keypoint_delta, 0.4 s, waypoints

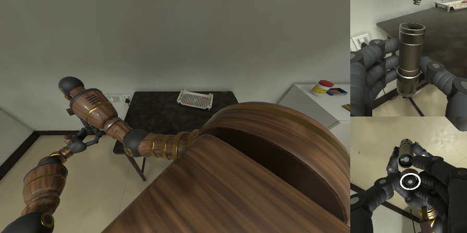R -445 496 407, -19 98 2, 66 14 -74, 22, tips 0 -19 145, 23 13 146, 0 21 147, -23 14 146. L -462 586 413, 52 10 85, 83 18 -53, 21, tips 0 21 144, 23 -18 146, 0 -18 146, -23 -20 146. Camera 671, 0 74 68, 100 0 0

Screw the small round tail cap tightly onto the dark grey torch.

R500500500510502489490498511t500504499m500492498r500500500 L500500499488497508512503493t500469484i500518493m500517493r500518493
